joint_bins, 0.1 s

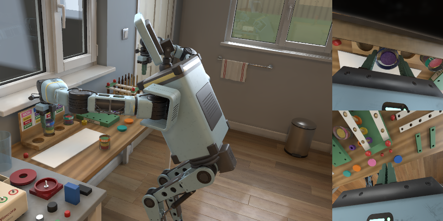R joints 156 71 -104 110 -73 103 -130, 439 -390 255, 0 0 -100, -17 -99 0, 3. L joints 124 32 -97 59 -85 86 -154, 661 293 96, 0 0 -100, -1 -100 0, 56. Torso joints 340. Base. Camera -396 1418 832, 31 -87 -39, -92 -37 9

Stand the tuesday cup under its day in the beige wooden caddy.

128 128 128 128 128 128 128 15 126 128 128 128 127 126 128 122 128 128 128 128
